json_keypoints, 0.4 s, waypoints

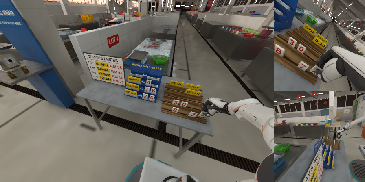R 549 -147 80, 8 0 -100, 100 2 8, 3, tips 21 55 177, 34 79 178, 9 80 178, -14 57 87, -30 57 78. Base. Head 20 42. Camera 20 184 637, 70 26 -67, 34 -94 0
{"arm": {"points": [539.0, -147.4, 199.3, 537.2, -147.1, 78.8, 560.4, -146.7, 80.7], "thumb": [21.1, 55.0, 176.6], "index": [34.0, 79.2, 178.2], "middle": [8.7, 80.0, 177.6], "ring": [-13.9, 57.1, 87.4], "little": [-29.8, 57.1, 78.5]}, "base": [0.0, 0.0, 0.000], "head": [0.350, 0.727]}

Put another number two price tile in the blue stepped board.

{"arm": {"points": [553.4, -97.9, 262.4, 556.5, -97.8, 142.0, 576.4, -97.4, 144.2], "thumb": [22.1, 68.1, 172.6], "index": [32.5, 72.3, 175.9], "middle": [8.3, 75.0, 175.4], "ring": [-13.8, 58.7, 81.1], "little": [-29.9, 58.7, 73.6]}, "base": [0.0, 0.1, 0.000], "head": [0.347, 0.727]}
